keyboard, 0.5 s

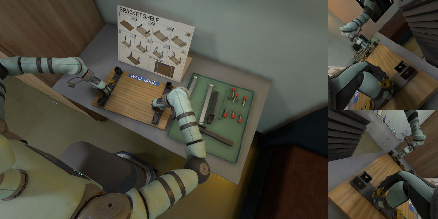R -69 786 319, -2 100 -4, -94 0 35, 18, tips 13 23 104, 20 53 105, 5 55 105. L -366 788 430, 1 100 -2, -94 1 35, 19, tips 14 -23 104, 20 -54 106, 5 -55 106. Base. Camera 833, -5 92 38, 100 5 0

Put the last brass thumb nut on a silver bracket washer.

R> a1 f5 i1 x14 L> f5 x15 thumb -1 0 0
